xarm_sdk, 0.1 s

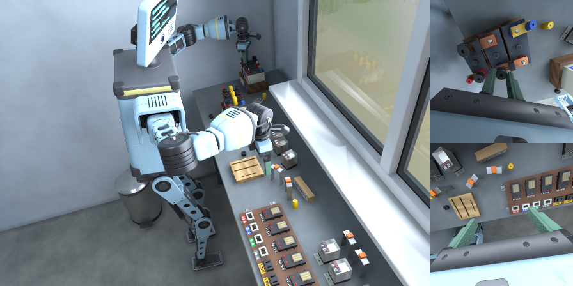R 333 -436 250, 0 1 -100, 0 -100 -1, 110. L 537 456 182, 0 0 -100, -54 -84 0, 23. Base. Camera 96 -1275 1113, 7 76 -65, 96 -22 -15
right.set_servo_cartesian([332.5, -436.1, 250.1, -179.4, -0.1, 0.0])
right.set_gripper_position(850)
left.set_servo_cartesian([536.8, 456.1, 181.5, -180.0, -0.1, -32.9])
left.set_gripper_position(182)
base.move(0.0, 0.0, 0.0)

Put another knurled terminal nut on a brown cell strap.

right.set_servo_cartesian([332.5, -436.3, 250.1, -179.4, -0.1, 0.0])
left.set_servo_cartesian([535.8, 455.9, 171.5, -180.0, -0.1, -30.4])
left.set_gripper_position(0)
base.move(0.0, -0.2, 0.0)
